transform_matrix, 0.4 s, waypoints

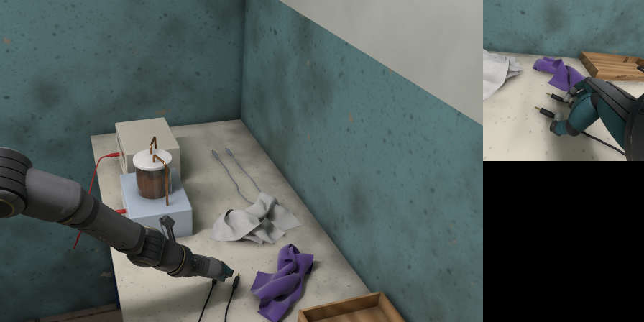R 646 22 44, 26 51 -82, 87 -49 -2, 15, tips 14 20 90, 14 58 92, 6 37 63. Base. Camera 406 -818 836, 29 82 -50, 95 -31 4
matrix: 0.412 0.872 0.264 0.646 0.711 -0.489 0.505 0.022 0.570 -0.021 -0.821 0.044; gripper: 0.015; thumb: 0.014 0.020 0.090; index: 0.014 0.058 0.092; middle: 0.006 0.037 0.063
base: 0.000 0.000 0.000

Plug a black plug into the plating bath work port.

matrix: 0.419 0.859 0.295 0.651 0.697 -0.513 0.501 0.021 0.582 -0.004 -0.813 0.035; index: 0.013 0.059 0.091
